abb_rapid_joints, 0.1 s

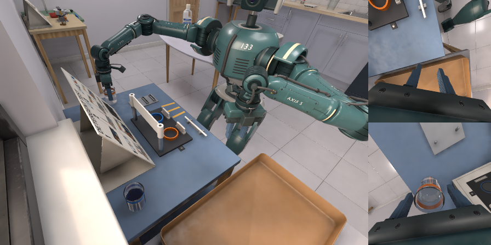R joints 99 53 -113 72 -80 76 -143, 537 -401 55, 1 0 -100, 35 94 0, 85. L joints 89 62 -76 123 97 -101 117, 371 243 163, 0 0 -100, -82 57 0, 40. Torso joints 383. Base. Camera 818 429 599, -53 -52 -67, -74 67 7
T_ROB_R: MoveAbsJ [98.6,53.1,-112.9,72.0,-79.9,76.2,-142.9], vmax, fine, tool0;
T_ROB_R: g_MoveTo 85.0;
T_ROB_L: MoveAbsJ [89.1,61.8,-76.1,122.9,96.7,-101.0,116.6], vmax, fine, tool0;
T_ROB_L: g_MoveTo 39.6;
Set_torso [382.6];
Set_base [0.0,0.0,0.0];

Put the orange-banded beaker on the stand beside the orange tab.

T_ROB_R: MoveAbsJ [98.6,53.1,-112.9,71.9,-79.9,76.2,-143.1], vmax, fine, tool0;
T_ROB_R: g_MoveTo 45.0;
Set_base [-0.2,0.1,0.0];
